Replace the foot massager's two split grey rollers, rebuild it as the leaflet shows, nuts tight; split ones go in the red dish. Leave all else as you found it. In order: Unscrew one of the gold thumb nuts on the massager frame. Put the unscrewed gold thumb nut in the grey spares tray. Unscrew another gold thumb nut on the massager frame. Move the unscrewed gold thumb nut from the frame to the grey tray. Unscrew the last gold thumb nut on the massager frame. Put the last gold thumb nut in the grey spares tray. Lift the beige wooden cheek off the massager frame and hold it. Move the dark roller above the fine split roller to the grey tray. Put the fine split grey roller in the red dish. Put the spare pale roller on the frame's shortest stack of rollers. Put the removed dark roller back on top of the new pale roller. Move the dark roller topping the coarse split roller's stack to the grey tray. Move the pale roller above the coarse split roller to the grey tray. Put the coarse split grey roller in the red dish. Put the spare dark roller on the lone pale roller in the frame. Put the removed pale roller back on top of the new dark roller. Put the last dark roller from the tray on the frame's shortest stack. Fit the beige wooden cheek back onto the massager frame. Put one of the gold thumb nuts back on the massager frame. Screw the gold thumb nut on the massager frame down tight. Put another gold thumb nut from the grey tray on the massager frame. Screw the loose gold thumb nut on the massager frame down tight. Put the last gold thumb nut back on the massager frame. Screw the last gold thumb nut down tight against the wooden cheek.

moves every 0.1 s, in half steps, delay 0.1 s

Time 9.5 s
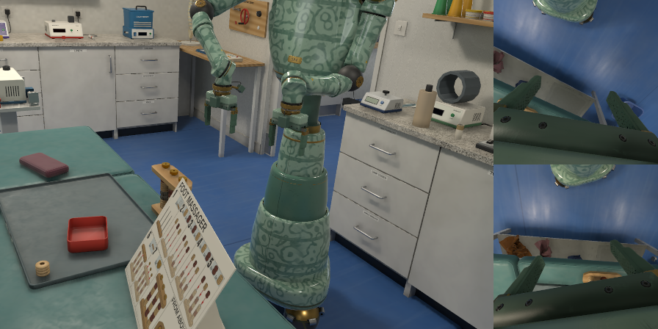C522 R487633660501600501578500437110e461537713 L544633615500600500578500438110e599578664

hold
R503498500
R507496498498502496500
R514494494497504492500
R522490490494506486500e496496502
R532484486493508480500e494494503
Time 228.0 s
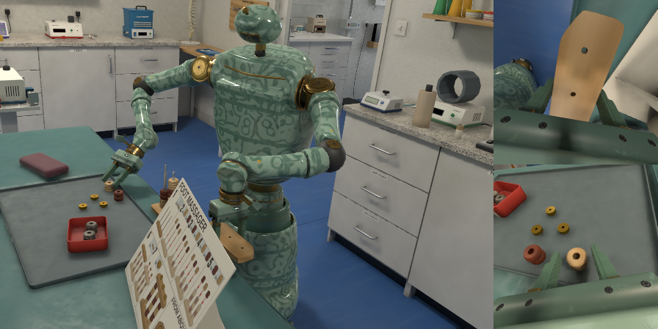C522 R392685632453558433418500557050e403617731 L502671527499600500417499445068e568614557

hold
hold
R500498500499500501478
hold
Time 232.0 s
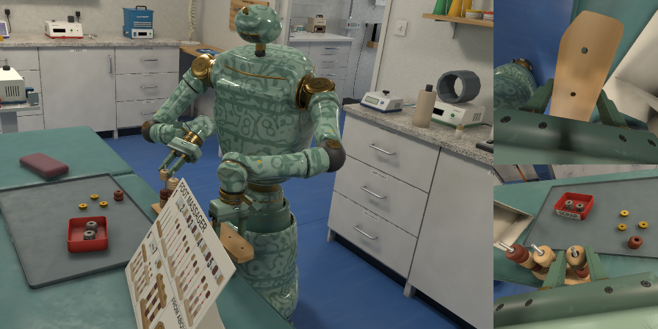C522 R446660603449557436422500562031e421648685 L502671527499600500417499445068e568614557

R499532501500500500519e487490505
R500516500e492492500
R501504501e497498500
Re499500501
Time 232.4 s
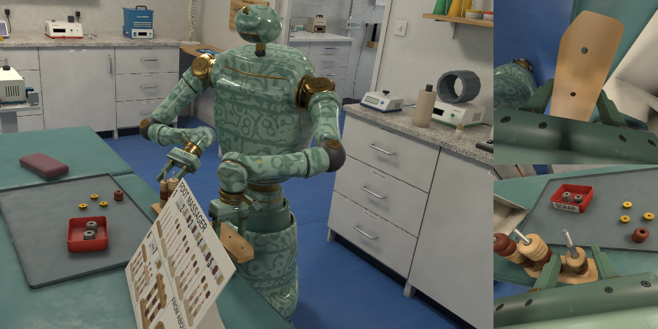C522 R446666603449557435422500562050e420646685 L502671527499600500417499445068e568613557

hold
hold
hold
R509484511
R518470522
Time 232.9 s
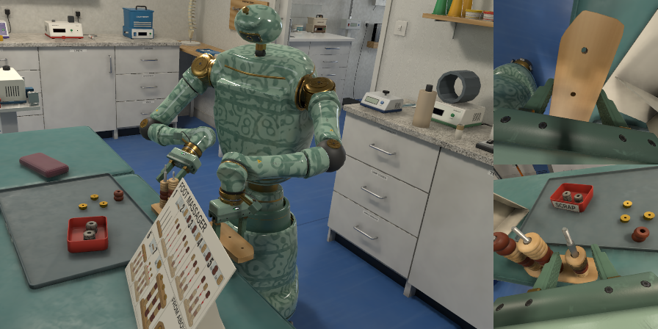C522 R446666604449557436422500562050e420647685 L502671527499600500417499445068e568613557

R525462528
R525466528
R517482526500498500500
R508504524
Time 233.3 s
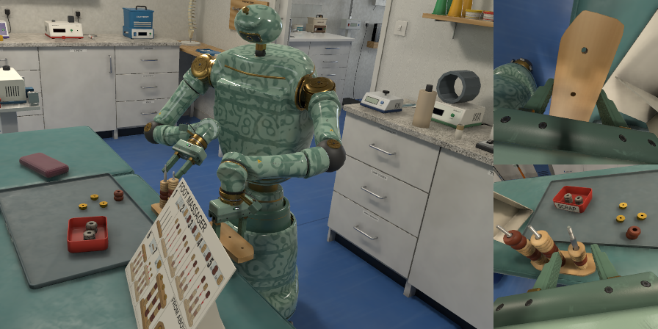C522 R451659609450557435421501562050e425651688 L502671527499600500417499445068e568613557

R499532528503498500500
R488550537503496500500
R471552541501496499500
R454544539501496499500
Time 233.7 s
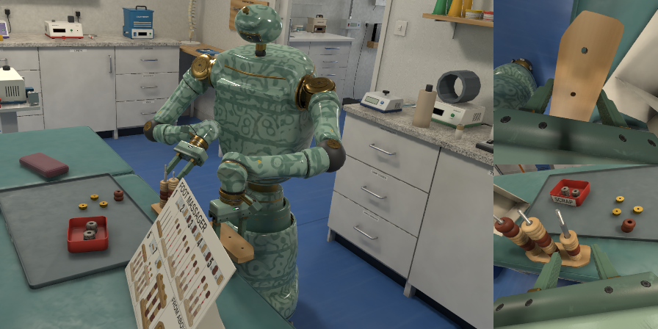C522 R450666616451558435420500560050e418647696 L502671527499600500417499445068e568613557

R432530530
R412516520499498501500
R396508508
R388502498499500501500e450416541
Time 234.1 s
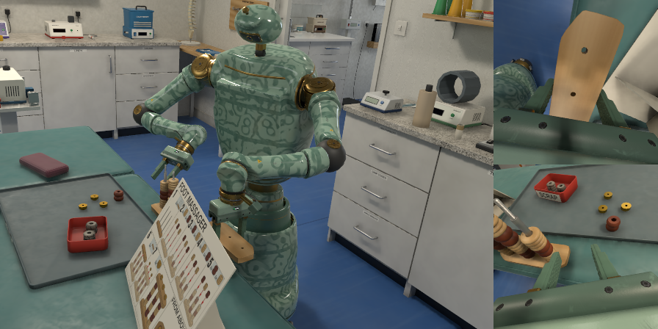C522 R434673621452558434419500558050e405631707 L502671527499600500417499445068e568613557

R388504490e462426533
R396510484e474444525
R421516485500498500500
R448518488500496500500
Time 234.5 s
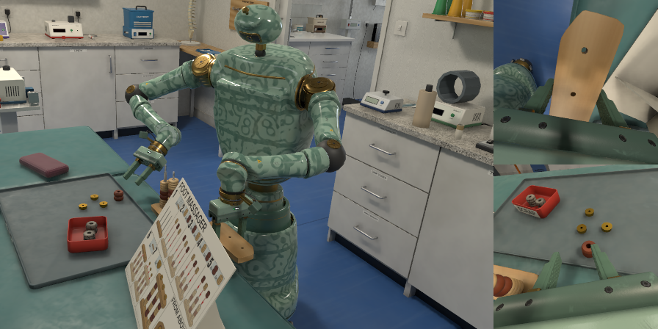C522 R410674618452557434419500558050e399619712 L502671527499600500417499445068e568614557

R476512494
hold
hold
hold
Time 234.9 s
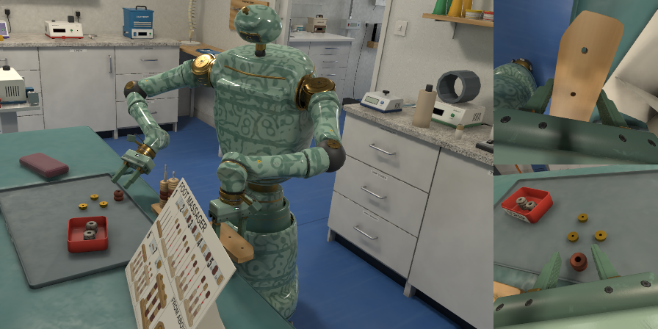C522 R406677617453557433418500557050e398618713 L502671527499600500417499445068e568614557

R498512496
R497524492
R497528494500500497500
R500526497
